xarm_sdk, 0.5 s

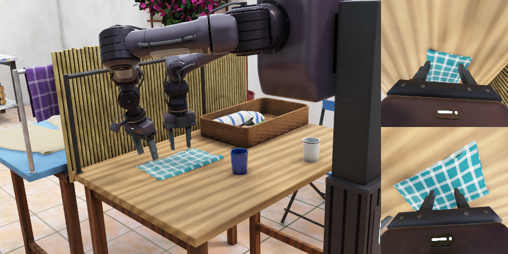R 543 48 62, 0 0 -100, -43 -90 0, 49. L 524 209 83, 0 -24 -97, 100 0 0, 70. Camera -588 998 583, 72 -63 -29, -67 -74 -5
right.set_servo_cartesian([543.1, 47.9, 62.0, 179.8, 0.2, -25.7])
right.set_gripper_position(376)
left.set_servo_cartesian([524.1, 209.1, 83.4, -180.0, 13.9, 89.9])
left.set_gripper_position(543)

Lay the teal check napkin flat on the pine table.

right.set_servo_cartesian([539.4, 54.1, 47.7, 180.0, 0.1, -14.4])
right.set_gripper_position(663)
left.set_servo_cartesian([524.1, 209.0, 83.5, -180.0, 13.9, 89.9])
